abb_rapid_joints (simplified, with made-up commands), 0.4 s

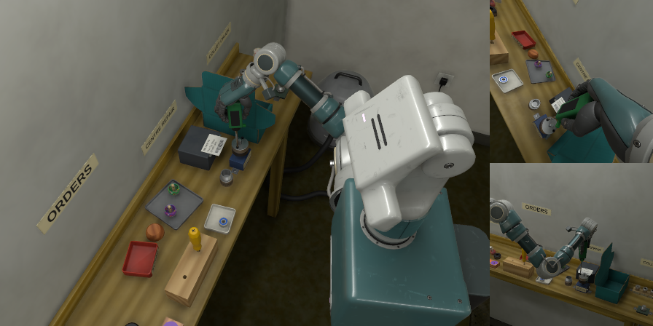R joints -15 43 49 100 67 -88 -38, 357 -528 261, -3 -2 -100, 97 25 -3, 35, tips 15 22 124, 20 72 125, 4 72 125, -14 71 122, -28 69 109. Torso joints 915. Base. Camera 221 311 1185, 8 -59 -81, -99 -12 0
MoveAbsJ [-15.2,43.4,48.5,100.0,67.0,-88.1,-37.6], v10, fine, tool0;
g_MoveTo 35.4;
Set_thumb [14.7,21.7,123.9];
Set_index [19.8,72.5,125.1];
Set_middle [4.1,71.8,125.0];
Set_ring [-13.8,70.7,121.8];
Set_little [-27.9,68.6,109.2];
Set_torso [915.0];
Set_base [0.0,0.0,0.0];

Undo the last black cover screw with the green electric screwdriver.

MoveAbsJ [-15.4,42.7,47.9,99.3,66.5,-87.0,-38.6], v20, fine, tool0;
g_MoveTo 20.5;
Set_thumb [17.3,64.8,105.9];
Set_index [19.9,46.7,117.0];
Set_middle [4.6,56.5,119.5];
Set_ring [-13.4,63.9,119.9];
Set_little [-27.9,68.4,109.2];
